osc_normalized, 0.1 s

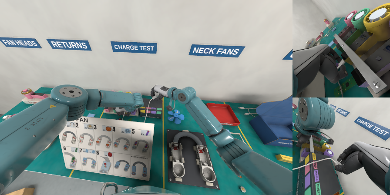R 576 -52 158, 31 29 -91, 66 62 42, 11, tips 14 31 125, 20 58 125, 3 58 125. L 518 157 31, 1 3 -100, -17 -99 -3, 3, tips 18 -33 107, 18 -57 108, 6 -45 62. Base. Head 0 46. Camera 135 0 604, 70 0 -72, 0 -100 0

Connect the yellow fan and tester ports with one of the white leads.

[0.000, 0.000, 0.000, 0.000, 0.000, 0.000, 0.99, 0.000, 0.000, 0.000, 0.000, 0.000, 0.000, 0.000, 0.000, 0.000, 0.000, 0.000, 0.000, 0.000, 0.000, 0.000, 0.90, 0.003, 0.009, 0.000, -0.001, -0.010, 0.002, 0.000, 0.000, 0.000, 0.000, 0.000, 0.000, 0.000, 0.000]
